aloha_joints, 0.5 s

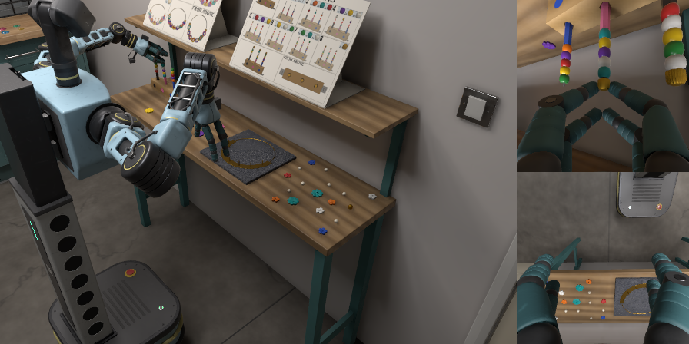R joints 64 111 -27 135 125 -108 -54, 251 -350 1072, 0 0 -100, 0 100 0, 112, tips 19 -66 131, 19 66 131, -19 66 131, -19 -66 131. L joints 76 72 -74 61 -50 51 32, 635 481 979, 72 -42 -54, 50 87 -1, 9, tips 19 14 131, 19 -12 131, -19 -9 129, -19 7 129. Torso joints 632. Base. Camera -330 -1190 1706, 55 60 -58, 74 -67 1
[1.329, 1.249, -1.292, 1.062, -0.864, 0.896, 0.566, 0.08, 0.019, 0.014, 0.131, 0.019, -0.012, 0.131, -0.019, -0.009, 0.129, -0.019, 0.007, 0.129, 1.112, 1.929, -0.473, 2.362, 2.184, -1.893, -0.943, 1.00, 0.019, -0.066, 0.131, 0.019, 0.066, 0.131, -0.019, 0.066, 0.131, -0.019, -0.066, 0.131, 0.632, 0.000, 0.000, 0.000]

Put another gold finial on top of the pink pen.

[1.331, 1.242, -1.288, 1.046, -0.859, 0.914, 0.549, 0.19, 0.019, 0.021, 0.131, 0.019, -0.019, 0.131, -0.019, -0.017, 0.130, -0.019, 0.016, 0.130, 1.112, 1.929, -0.472, 2.362, 2.185, -1.894, -0.943, 1.00, 0.019, -0.066, 0.131, 0.019, 0.066, 0.131, -0.019, 0.066, 0.131, -0.019, -0.066, 0.131, 0.632, 0.000, 0.000, 0.000]
